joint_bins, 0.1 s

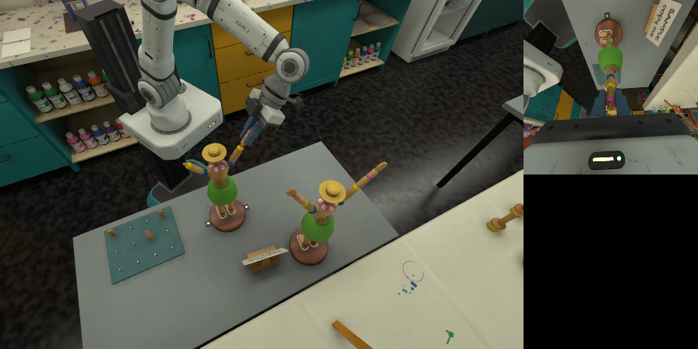R joints -8 17 98 -27 86 130, 505 -38 1120, -25 -49 -83, 90 -43 -1, 16. Torso joints 487. Base. Camera 843 -414 1662, -35 46 -82, 79 61 1

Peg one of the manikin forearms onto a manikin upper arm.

129 128 130 128 127 128 0 128 128 128 128
